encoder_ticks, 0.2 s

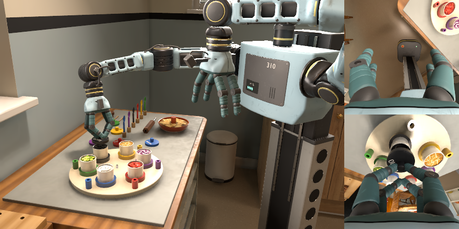R joints 88 35 -93 51 -71 83 10, 605 -242 137, -4 31 -95, -100 -9 1, 9, tips 19 -13 130, 19 11 130, -19 5 130, -19 -5 130. L joints 142 38 -119 106 -50 87 -33, 412 140 334, 0 0 -100, 0 -100 0, 112, tips 19 66 131, 19 -66 131, -19 -66 131, -19 66 131. Torso joints 668. Base. Camera 854 746 561, -44 -83 -33, -89 46 2
3054,2442,990,2629,1244,2996,2161,9,19,-13,130,19,11,130,-19,5,130,-19,-5,130,3667,2475,699,3253,1475,3042,1672,112,19,66,131,19,-66,131,-19,-66,131,-19,66,131,668,0,0,2048

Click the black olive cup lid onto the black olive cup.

3039,2437,989,2618,1239,2974,2160,0,19,5,121,19,-18,113,-19,-21,112,-19,21,112,3667,2475,699,3253,1476,3042,1672,112,19,66,131,19,-66,131,-19,-66,131,-19,66,131,668,0,0,2048
